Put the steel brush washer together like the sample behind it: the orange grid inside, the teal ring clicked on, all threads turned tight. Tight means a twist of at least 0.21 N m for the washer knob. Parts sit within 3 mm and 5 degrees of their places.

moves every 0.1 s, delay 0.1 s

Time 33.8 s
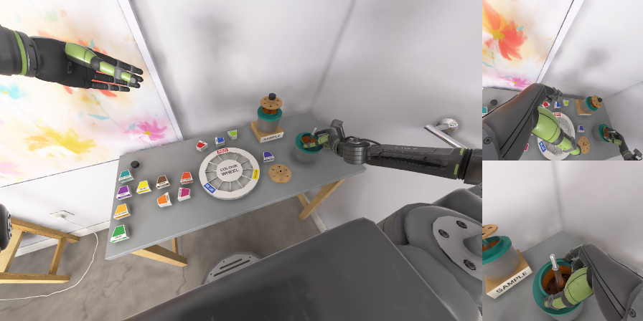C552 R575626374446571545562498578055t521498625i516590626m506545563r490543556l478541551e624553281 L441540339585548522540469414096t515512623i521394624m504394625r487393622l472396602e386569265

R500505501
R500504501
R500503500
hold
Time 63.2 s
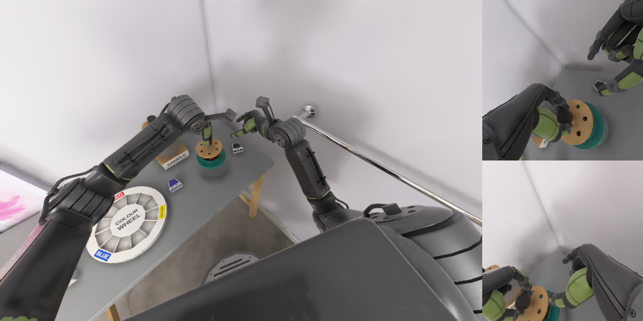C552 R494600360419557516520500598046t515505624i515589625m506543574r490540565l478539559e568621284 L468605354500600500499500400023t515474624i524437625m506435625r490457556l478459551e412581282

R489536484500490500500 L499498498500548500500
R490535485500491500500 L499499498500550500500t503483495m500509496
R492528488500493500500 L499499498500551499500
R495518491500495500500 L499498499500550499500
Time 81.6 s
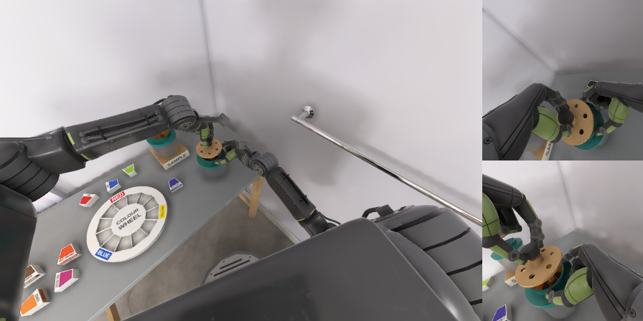C552 R477627354416555505504497600041t523509624i519585626m507544572r490540564l479540558e563626273 L468606356499600500484500401024t516476624i524437626m506437626r491459558l479460552e404555285

L499501500500541499500r499499499l500499499
L498501501499539500500
L498501501499539500500
L498501500499539499500
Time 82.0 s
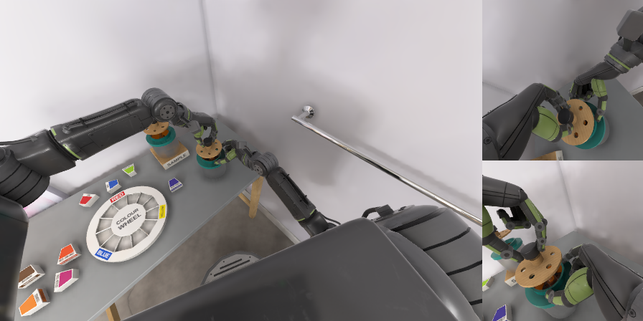C552 R477626354416555505504497600041t523509624i519585626m507544572r490540564l479540558e563626273 L468606356499600500430500428024t516476624i524437626m507437625r490458557l478459551e400556283

L498501500499540499500
L498501500500541500500
L498501500500543500500i498509497r500499499
L498501500499544500500
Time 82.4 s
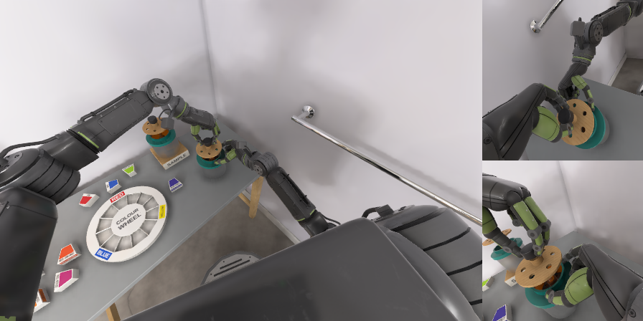C552 R477626354416555505504497600041t523509624i519585626m507544572r490540564l479540558e563626273 L468606356500600501402500480024t516475624i524436626m507437625r490458557l478459551e408561287

L499501500499533500500
L499500500499515500500
L498500500
hold
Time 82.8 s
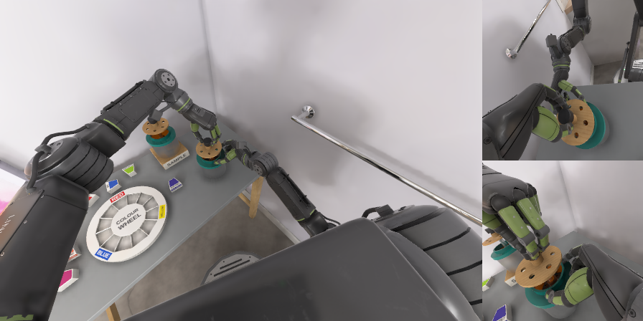C552 R477626354416555505504497600041t523509624i519585626m507544572r490540564l479540558e563626273 L468606355500600501402500518024t516476625i524437626m507437625r490457556l478459551e422560293

Lt498487497
Lt499494499i499504499m500503499
L498500501500499500500t500501500i500499500m500499500
L498500501500496500500t500502500i500497500m500498500
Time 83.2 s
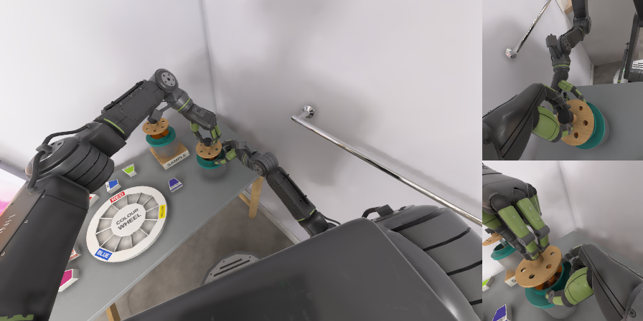C552 R477626354416555505504497600041t523509624i519585626m507544572r490540564l479540558e563626273 L468606355500600500402500518025t516476625i524436626m507436625r490457556l478459551e422560293

L498500501500494500500t500504500i500496500m500496500
L498501501499482500500t500506500i500492500m500492500r500501502l500501502
L499501501500465500500t499502500i500492500m500492500r500501504l500501503
L499500500500455499500t499499500i500496500m500496500r500503505l501503504e455500479
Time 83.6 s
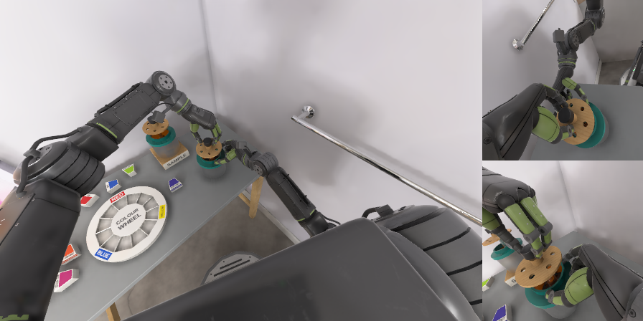C552 R477626354416555505504497600041t523508624i519584626m507544572r490540564l479540558e563626273 L468607356499600500401499488038t516481625i524428626m507428626r490458558l478459553e413562289

L499499499500455499500r500501506l501501505
L499499500500457499500l500500503
L500500501500459499500r500500504l500500503
L500500501500461499500
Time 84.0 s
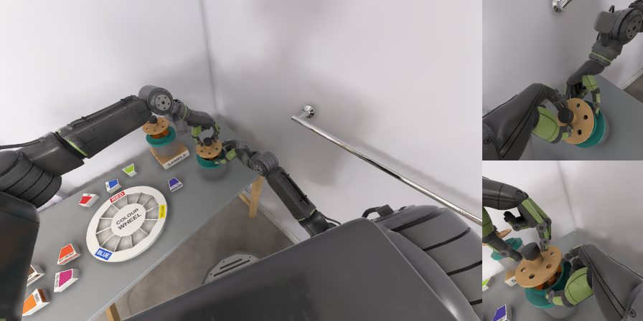C552 R477626354416555505504497600041t523509624i519585626m507544572r490540564l479540558e563626273 L468606356500600500423500436037t515479625i524427626m507427626r490459563l478460557e403559284

L499500500500461499500r500500502e497491499
L499500501500459500500l501500501
L499500501500456500500r500500501
L500499502500453500500l500500501
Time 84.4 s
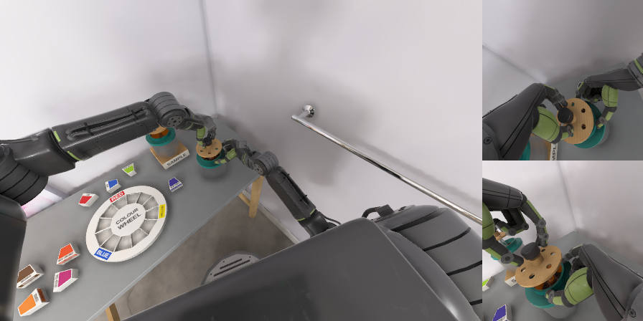C552 R477626354416555505504497600040t523509624i519585626m507544572r490540564l479540558e563626273 L468606356500600500472500404036t515479625i524427626m507427626r490460566l479461559e401554283

L498500501500449500500
L498500501500446500500e537500519
L499500501500445500500
L499500501499445500500e549503518
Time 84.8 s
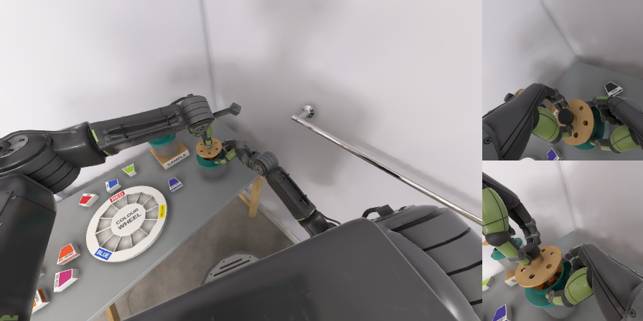C552 R477626354416555505504497600041t523509624i519585626m507544572r490540564l479540558e563626273 L467606356501600501554500416036t515479625i524427626m507427626r490460566l478461560e417555292

L499500500499445500500
L499500499499457500500
L499501498499479501500
hold
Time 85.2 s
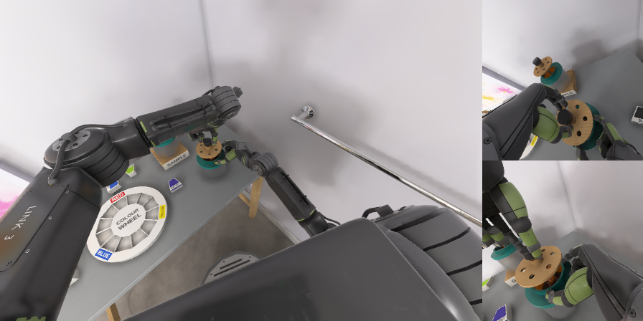C552 R477627354416555505504497600041t523509624i519585626m507544572r490540564l479540558e563626273 L467607356500600501592500461037t515479625i524427626m507427626r490460566l478461560e432557296

hold
hold
Lt500494500i500506500m500506500
L499500500500502499500
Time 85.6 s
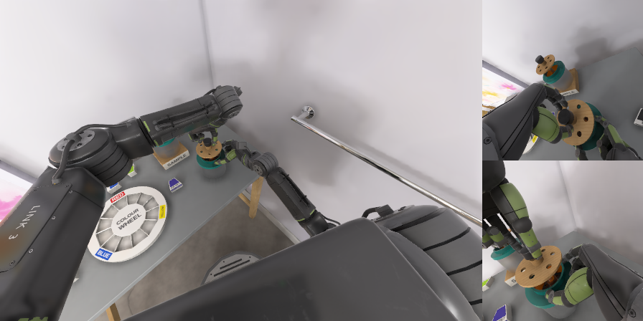C552 R477627354416555505504497600041t523509624i519585626m507544572r490540564l479540558e563626273 L467607355500600500592500461036t515479625i524427626m507428626r490460566l478461560e432557296

Lt500494500i500507500m500506500
L498500501500502500500t500501500i500507500m500506500
L497500501500502500500i500507500m500506500
L498500501500503500500t500494499i500502499m500502499
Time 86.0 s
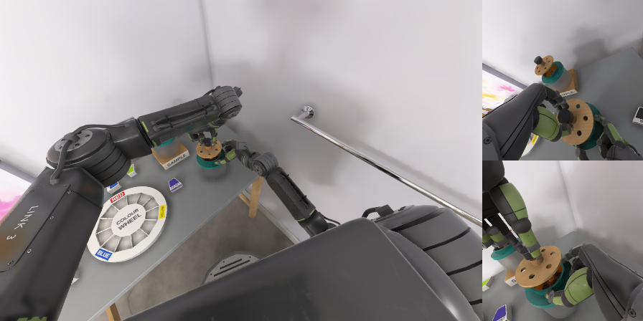C552 R477627354416555505504497600041t523509624i519585626m507544572r490540564l479540558e563626273 L467607356500600501591500458027t515477625i524435626m507435626r490460566l478461560e432557296

Lt501486497i499503498m499502498r500500498l501500498
L500500500500503500500t501480495i499504498m499503498r500500497
L499500500500505500500t501481495i499506498m500505498l501499497
L498500501500507500500t501483496i499507498r500500497e493496499
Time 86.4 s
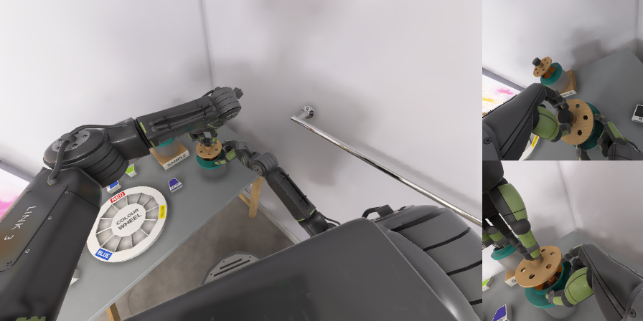C552 R477627354416555505504497600041t523509624i519585626m507544572r490540564l479540558e563626273 L467607355500600501588500453024t516474624i524435626m506435625r490460564l479461557e430557295

L497500501499512500500t500484496i499508498m500506498r500500497l501500497
L498500501499520500500r500500497l500500498
L498500502500536499500r500500497l500500498
L498500502500551499500r500500497l500500498e453494484
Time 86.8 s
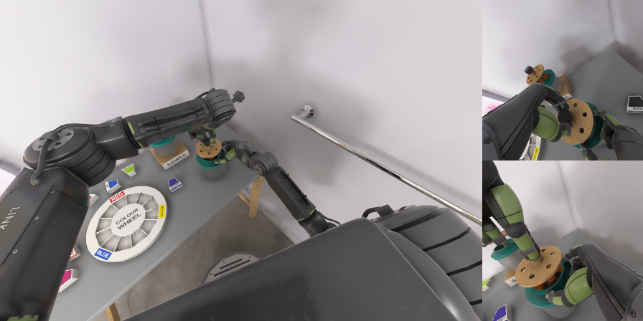C552 R477626354416555505504497600040t523509624i519585626m507544572r490540564l479540558e563626273 L467606356500600500569500427024t515474625i524436625m506435625r490460560l479460554e421555293

L498500501500558500500
L498500501500558500500t501484496r500499498l500499498
L499500501499553499500e466499481
L499501500500548499500e475494485
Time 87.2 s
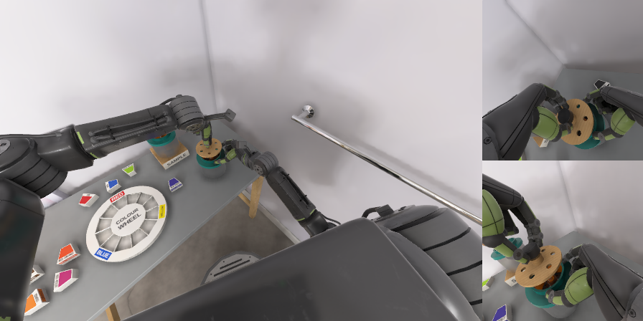C552 R477626354416555505504497600040t523509624i519585626m507544572r490540564l479540558e563626273 L468606356500600500502500400024t515474625i524435626m506436625r490460558l479460552e407554287

Re501499501 L498501500500544499500r499499499l500499499
L498500500500541500500
L499500501500539500500
L499500501500539499500r500499499
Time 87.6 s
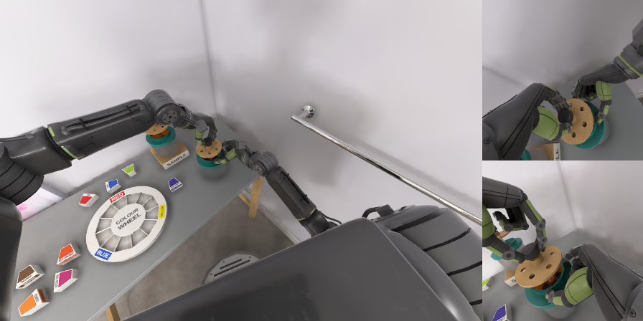C552 R477626354416555505504497600041t523509624i519585626m507544572r490540564l479540558e564626274 L468606355499600500442500419024t516473624i525435626m506435625r490459557l478459551e400553283

L499501501499540499500
L499500501499541500500
L499500500500541500500
L499501500500543499500
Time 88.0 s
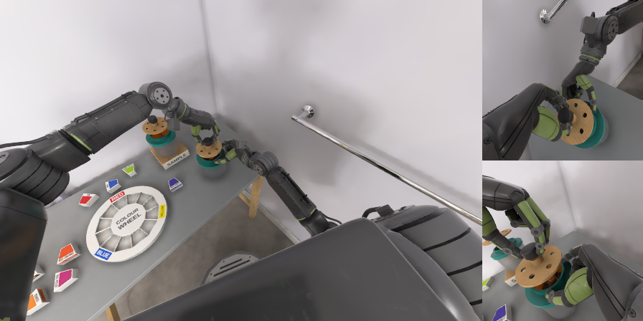C552 R477626354416555505504497600041t523509624i519585626m507544572r490540564l479540558e564626274 L468606356500600500406500465024t516473624i525435626m506435625r490458556l478459551e405559286

L498500500499544500500
L499500500499533500500
L499500500500515500500
hold
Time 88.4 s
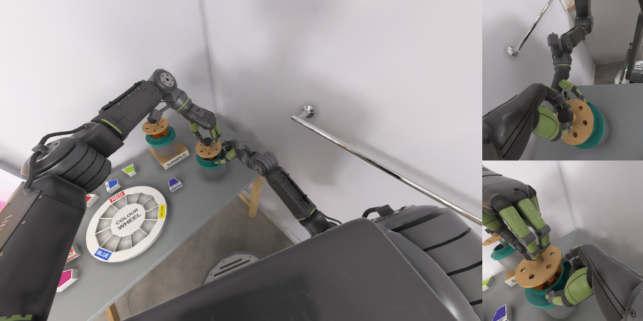C552 R477626354416555505504497600041t523508624i519584626m507544572r490540564l479540558e564626273 L468606355501600500401501517023t516473624i525435626m506435625r490458556l478459551e421560293

hold
Lt499486496r500499499
Lt500493499i499504499m500503499
L499500500500498500500t500501500i500499500m500499500r500501500
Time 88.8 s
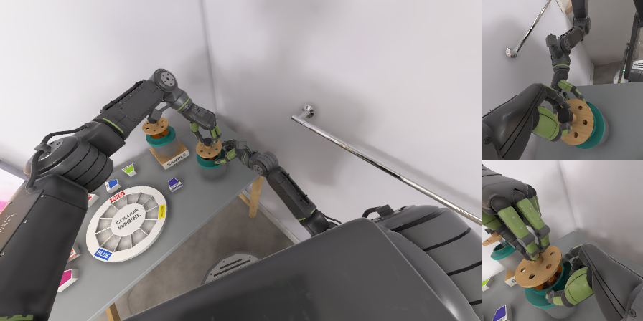C552 R477626354416555505504497600041t523509624i519585626m507544572r490540564l479540558e564626274 L468606355501600500402500517023t515473624i525435626m506435625r490457556l478459551e422560293

L499500500500496500500t500502500i500497500m500498500r500501500
L498500500500491500500t500504500i500495500m500496500
L499500501500475500500t500505500i500493500m500493500r500501502l500501501
L499500501500460500500i499495500r500501506l500501503
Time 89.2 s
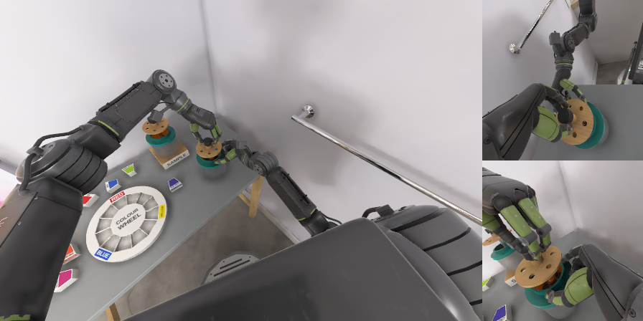C552 R477626354416555505504497600041t523508624i519585626m507544572r490540564l479540558e564626274 L468606355500600500400500506030t515477625i525431626m506432625r490458556l478459551e419560292

L498500500500455500500t500501500i499498500m500497500r500501506l501503504e459498479
L499500500500456499500r500501503l501501505
L500499501500457499500r500500502
L500500501500460499500r500500502l500500503
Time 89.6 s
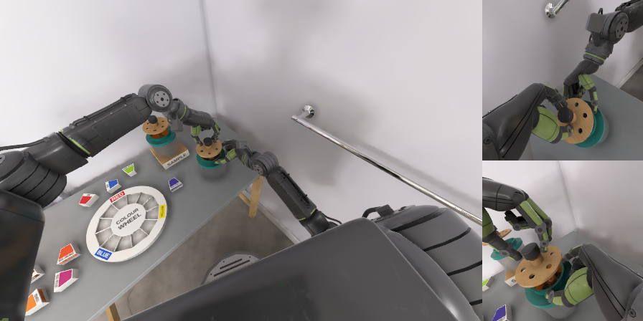C552 R477626354416555505504497600041t523509624i519585626m507544572r490540564l479540558e564626274 L468606356500600500417500444037t515479625i524427626m506427626r490460562l479461556e404560285

L499500501500461499500r500500502
L499500500500460499500r500500502l500500502
L499499501500457500500r500500502
L499499501500456500500r500500502
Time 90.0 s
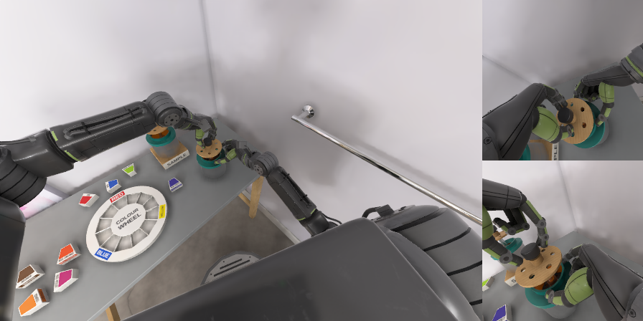C552 R477626354416555505504497600041t523509624i519585626m507544572r490540564l479540558e564626274 L467606355500600500463500407036t515479625i524427626m506427626r490460564l478461559e400555283

L499500501500452500500
L499500502500447500500
L499500502500445500500
L499500501500444500500e546502519
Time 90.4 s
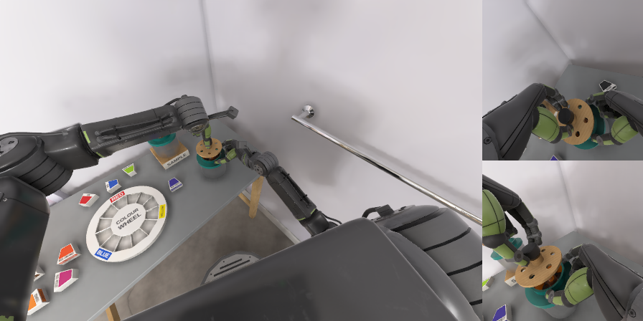C552 R477626354416555505504497600041t523509624i519585626m507544572r490540564l479540558e564626274 L467606356501600501543500410036t515479625i524427626m506427626r490460566l478461559e414555290

L499500500499444500500
L499500499499447500500
L499501498499465500500
hold
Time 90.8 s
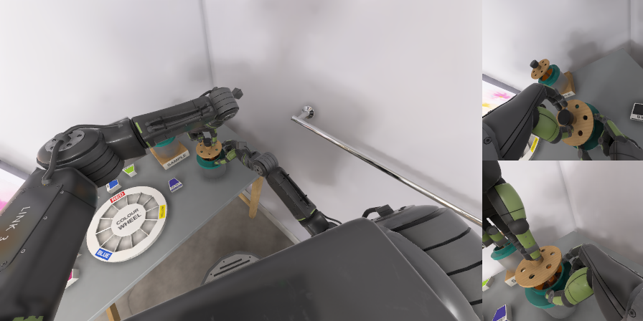C552 R477627354416555505504497600041t523509624i519585626m507544572r490540564l479540558e563626273 L467607355501600501591500459037t515479625i524427626m506427626r490460566l478461559e431557296

hold
hold
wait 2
L499500501t500494500i500506500m500506500
L499500501500501500500
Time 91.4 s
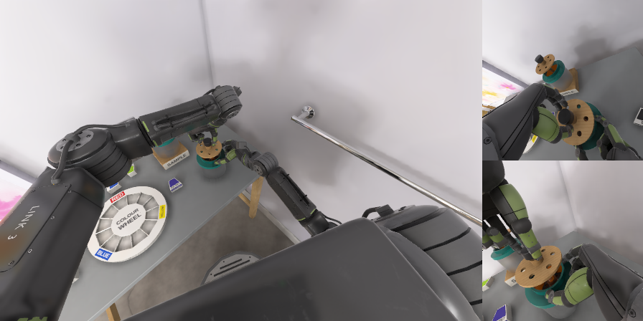C552 R477627354416555505504497600041t523509624i519585626m507544572r490540564l479540558e564626273 L467607355500600500592500461037t515479625i524427626m506427626r490460566l478461559e432557296

L500500501500502500500t500497500i500507500m500506500
L499500501500503500500t500500499i500507500m500506500
L498500501500503500500i500507500m500506500e497496500
L498500501500502500500m500503500
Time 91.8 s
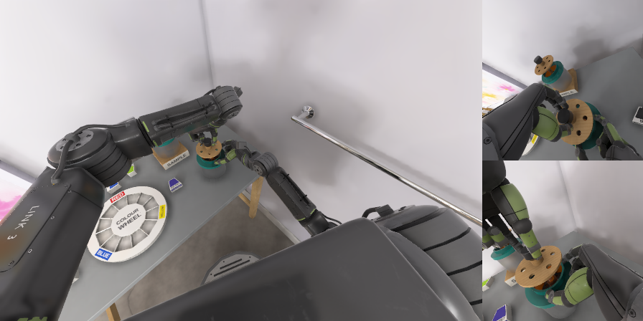C552 R477627354416555505504497600041t523509624i519585626m507544572r490540564l479540558e564626273 L467607356500600500591500458027t515476625i524435626m506434626r490460566l478461559e432557296

L499500500500502500500t501491499i500502499m500501499
L500500500500503500500t501485497i499503498m500503498r500500497l501500498
L499500500500504500500t502481496i499506497m500505497
L498500501500507500500t501484496m500506497r500500497l501500497
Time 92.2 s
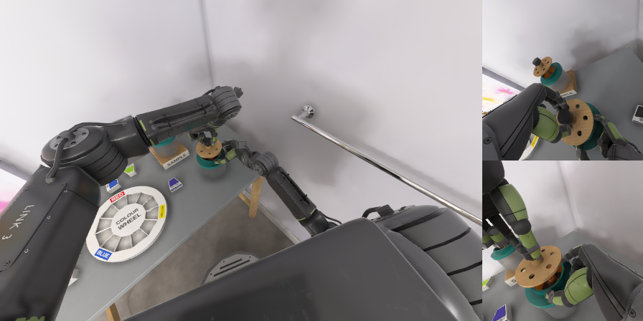C552 R477626354416555505504497600041t523509624i519585626m507544572r490540564l479540558e564626274 L467606356500600501589500455024t515476624i524437626m506436626r490460565l479461559e431556296

L498499501499513500500i499508497m500507497r500500497
L498499501499521499500i499508498r500500497l501500498
L498500501500536499500r500500497l500500498
L499500501500551500500e455493485
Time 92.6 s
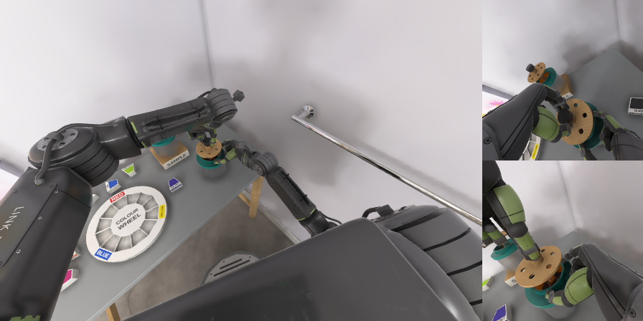C552 R477626354416555505504497600041t523509624i519585626m507544572r490540564l479540558e564626274 L467606356500600500579500438023t515475624i524437625m506436625r490460561l479461556e425556294

L499500501500558500500m500506498r500500497l500500498
L499500501500558499500
L499500501500553499500r500499498l500499498e466499481
L499500500500547499500e478494487
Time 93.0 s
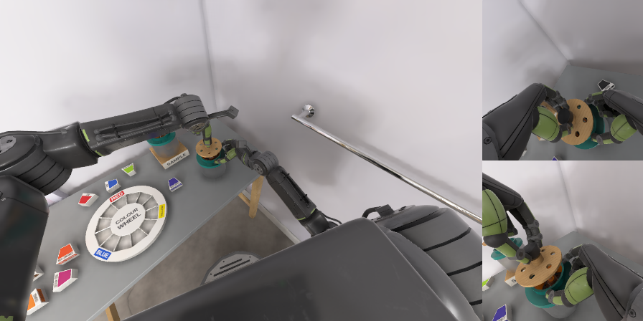C552 R477625354416555505504497600040t523509624i519585626m507544572r490540564l479540558e564626274 L468606356500600500511500401023t516475624i524437626m506436625r490460558l479461553e407554287

L499500501500543500500
L499500501500541499500t499485497r499499499l500499499
L499500501500539499500
L499500501500539499500
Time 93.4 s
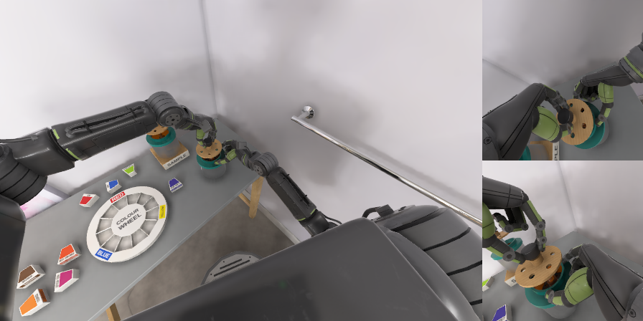C552 R477627354416555505504497600041t523509624i519585626m507544572r490540564l479540558e564626274 L468607356500600500447500415023t516475624i524437626m506436625r490459557l479460552e400554283

L499500501500540499500t499485496r500499499l500499499
L499500501500541500500e520519510
L499500501500541500500
L499500501499542499500
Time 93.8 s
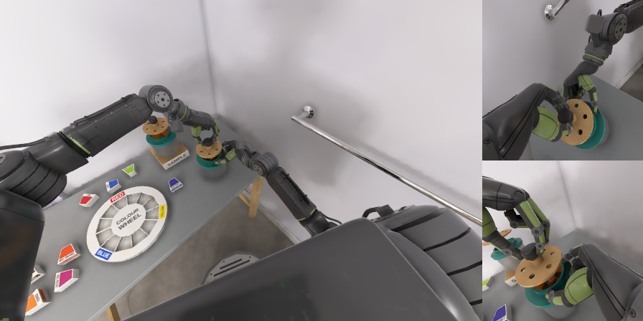C552 R477626354416555505504497600040t523509624i519585626m507544572r490540564l479540558e564626274 L468606356499600501406500465023t516474625i524437626m506436625r490458556l478458551e408562287

L499500501499543500500
L499500500500533500500
L499500500500516500500
hold
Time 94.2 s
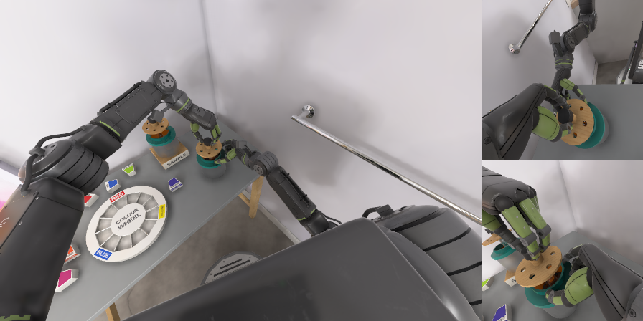C552 R477626354416555505504497600041t523509624i519585626m507544572r490540564l479540558e564626274 L468606355500600501401500517023t516474624i525436626m506436625r490458556l478458551e422560293

hold
Lr500499500
L499500501499499500500t499493499i499504499m500503499
L499500501499498500500t500501500i500499500m500499500r500501500
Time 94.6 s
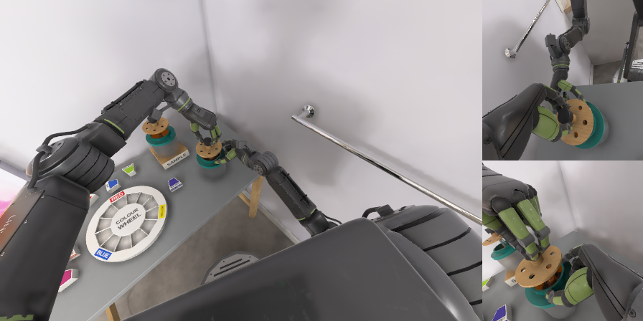C552 R477626354416555505504497600041t523509624i519585626m507544572r490540564l479540558e564626274 L468606355500600500402500517023t516474624i524436626m506435625r490457556l478458551e423560293

L499500501500496500500t500502500i500497500m500498500r500501500
L499500501500491500500t500504500i500496500m500496500
L499500501500476500500t500506500i500491500m500493500r500501502l500501502
L499501501500461500500t500504500i499493500r500501503l500501503e458505481
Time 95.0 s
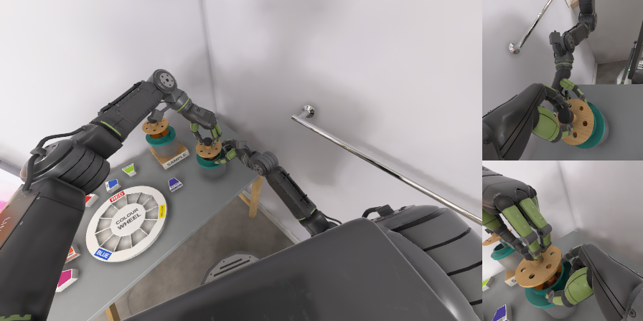C552 R477626354416555505504497600041t523509624i519585626m507544572r490540564l479540558e564626274 L468606356500600500400500506030t516477625i525433626m506432626r490458556l478458551e420561292

L498500500500456499500t500501500i499496500m500497500r500501507l501502506
L498499500501457499500t500498500r500501506l500501504
L499499500500458499500
L500500500500459499500t499499500r500500502l500500502
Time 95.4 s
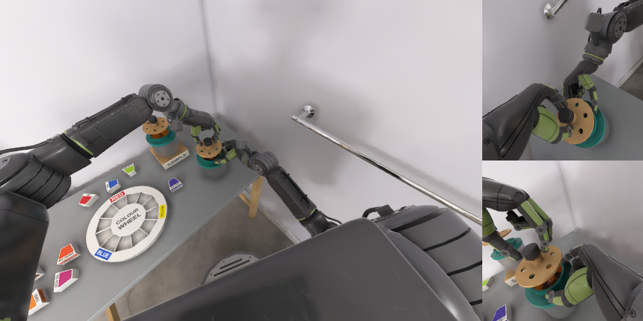C552 R477626354416555505504497600041t523509624i519585626m507544572r490540564l479540558e564626274 L468606356499600500421500439037t516479625i524427626m507428626r490460563l478460556e402560284

L500500500500459499500r500500502
L499500501500458499500
L499500501500457500500r500500502l501501502
L499500501500456500500l501500501
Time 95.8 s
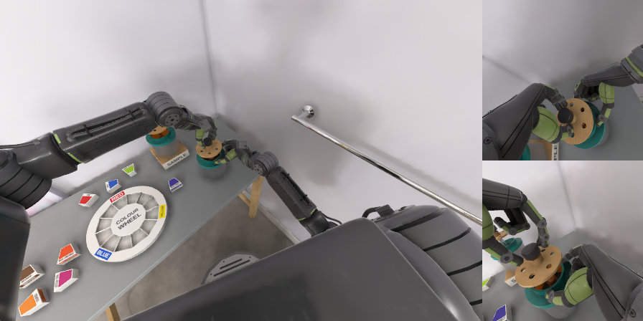C552 R477626354416555505504497600041t523509624i519585626m507544572r490540564l479540558e564626274 L468606356500600500463500407036t515479625i524427626m507428626r490460565l478460558e400557283

L499499502500452500500
L499500502500447500500l500500501
L499500501500445500500e541501520
L499500500500445500500
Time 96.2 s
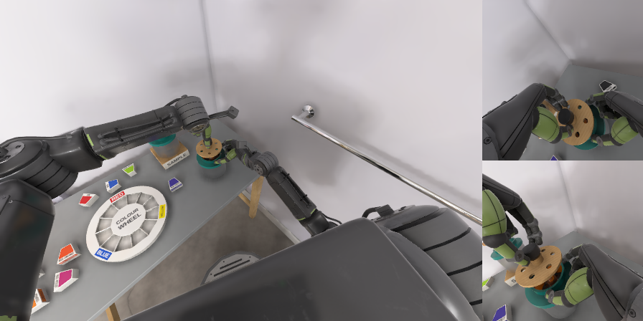C552 R477626354416555505504497600041t523509624i519585626m507544572r490540564l479540558e564626274 L467606356501600501544500410036t515479625i524427626m507428626r490460566l479461560e414557290

L499500500499444500500e550500517
L499501499499447500500e550496514
L499499499499466501500
L498499500499487500500
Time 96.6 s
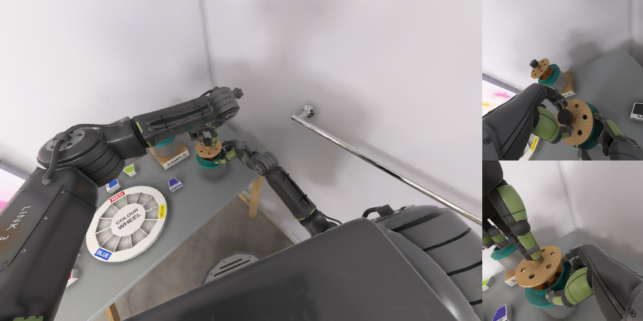C552 R477626354416555505504497600041t523509624i519585626m507544572r490540564l479540558e563626273 L467606356500600501591500459036t515479625i524427626m507428626r490460566l479461560e432556296

hold
L498501500500500500500
hold
Lt500494500i500507500m500505500
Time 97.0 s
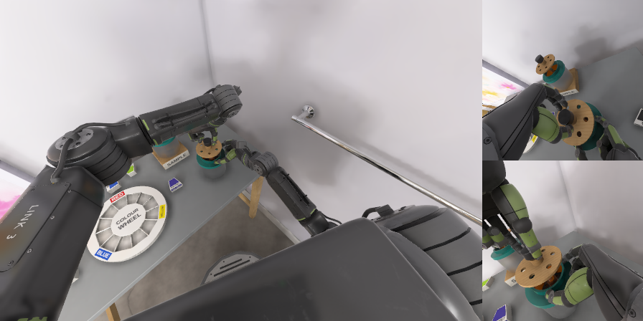C552 R477626354416555505504497600041t523509624i519585626m507544572r490540564l479540558e564626274 L467606356500600500592500461036t515479625i524427626m507428626r490460566l479461560e432557296

L499500501500501500500m500506500
L498500501500502500500t500499500i500507500m500506500
L497500501500502500500i500507499m500506499
L498500501500502500500i500507499m500506499
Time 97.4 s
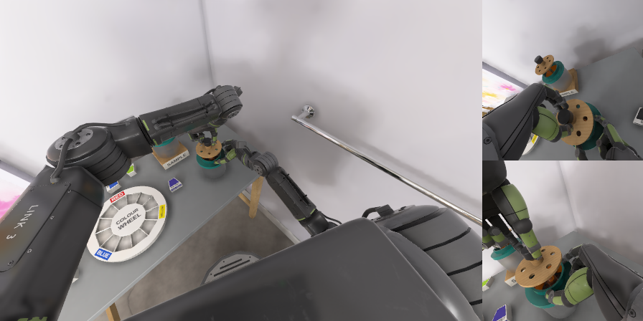C552 R477626354416555505504497600041t523509624i519585626m507544572r490540564l479540558e564626274 L467606356500600500591500459028t514478625i524435626m506435625r490460566l479461560e432557296

L498500500500502500500i500506500m500505500
L499500500500502499500t501496499i500501500m499500500e497495500
L499500500500503499500t501489498i499503499m500502499r500500499l500500499e498495501
L499500500500503500500t501484497i499505498m500504498r500500497l501500497e498499500
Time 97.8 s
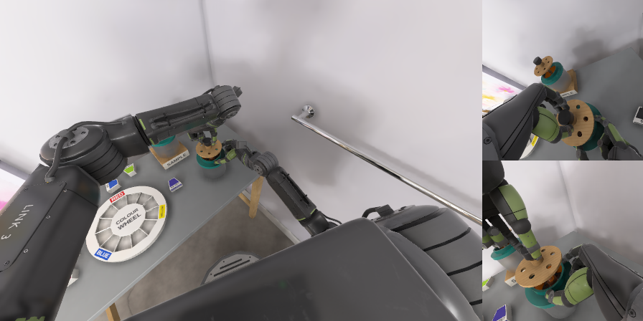C552 R477626354416555505504497600041t523509624i519585626m507544572r490540564l479540558e564626274 L467606356500600501590500457026t515478625i524438626m506437625r490460566l479461560e431555296

L499500500499504500500t501483496i499508497m500506497
L499500501499506500500r500500497
L499500501500512500500t500484496i498510497m499507497r500500497l501500497
L498500501500520500500r500500497
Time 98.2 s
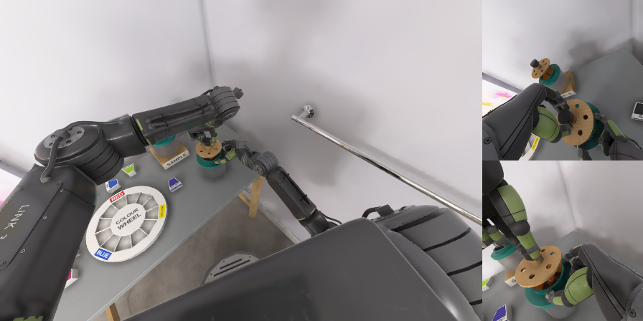C552 R477626354416555505504497600041t523509624i519585626m507544572r490540564l479540558e564626274 L467606356500600500586500449023t515476624i524437626m506437625r490460563l479461557e430555295

L498500501500535499500m500507498r500500497
L499500501500549499500r500500497l500500498e455493485
L499500500500557500500
L499500500500559500500
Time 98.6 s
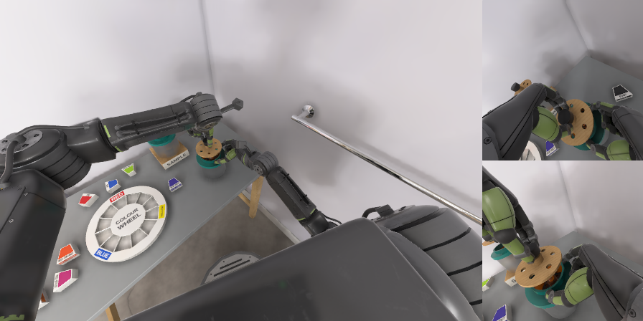C552 R477626354416555505504497600041t523509624i519585626m507544572r490540564l479540558e564626274 L467606356500600500544500410023t515476624i523438626m506438625r491460559l479461554e416553292

L499501500500554500500r499499498l500499498e464501480
L498501500500547499500e475496485
L498500500499544499500
L498501500499541500500
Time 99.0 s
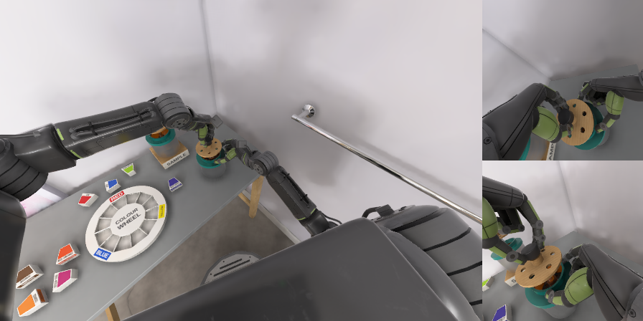C552 R477625354416555505504497600041t523509624i519585626m507544572r490540564l479540558e564626274 L468605356500600500469500405023t515476624i524437626m506438625r490460557l479460552e402552284

L498501500500539500500r500498499l500499499
L498500500500538499500
L497501500499540499500
L498500500499540500500
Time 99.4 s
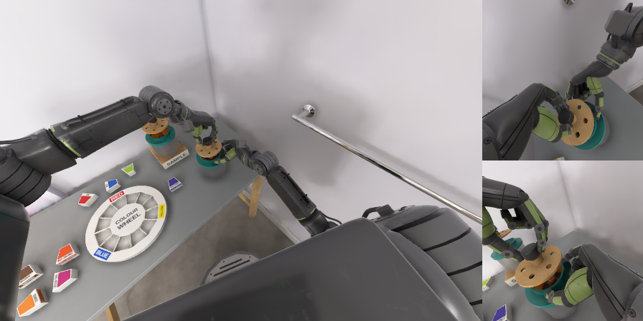C552 R477625354416555505504497600041t523509624i519585626m507544572r490540564l479540558e564626274 L468605356500600500422500438023t515475624i524437626m506438625r490458556l478459551e401556283

L497500500500541500500e528515515
L497501500500543500500t499485497r500499499
L497501500499543500500
L497500500499534500500
